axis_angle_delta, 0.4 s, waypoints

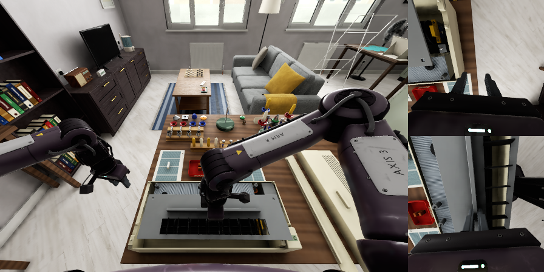R 302 -36 193, 0 -1 -100, -100 1 0, 7. L 397 339 211, 0 1 -100, 17 99 0, 42. Base. Head 0 45. Camera 139 -1 753, 70 0 -71, 0 -100 0

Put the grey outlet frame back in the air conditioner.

right position: -0.4 0.5 0.2; rotation: -0.77 -0.64 0.04 0.3; gripper: 0.0
left position: -0.4 0.5 0.0; rotation: -0.72 -0.70 0.00 0.3
base: -2.0 2.4 0.0
